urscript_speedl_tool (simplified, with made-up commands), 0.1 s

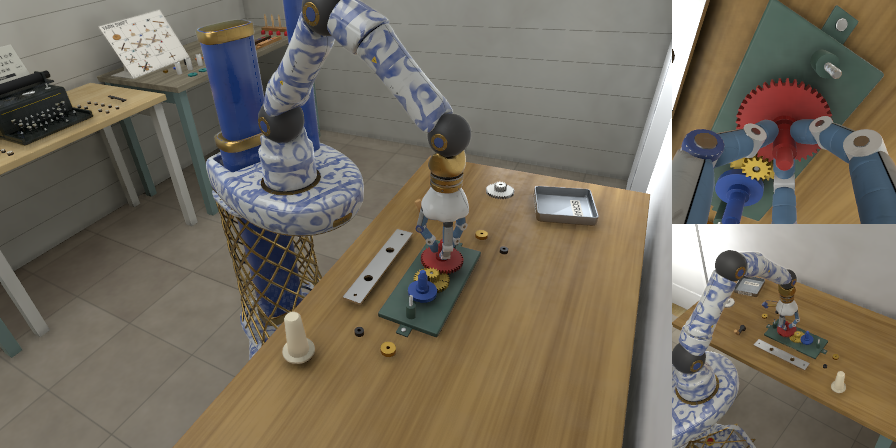R 168 605 763, 0 100 0, 86 0 -51, 13, tips 0 -14 146, 13 7 145, -13 8 145. Base. Camera 1504, -5 57 82, 100 8 0

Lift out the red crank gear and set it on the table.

speedl(in_tool([0.000, -0.001, -0.067, 0.00, 0.00, 0.00]), a=5)
rq_move(254)
set_thumb([0.000, 0.000, 0.000])
set_index([0.000, 0.000, 0.000])
set_middle([0.000, 0.000, 0.000])
set_base([0.000, 0.000, 0.00])
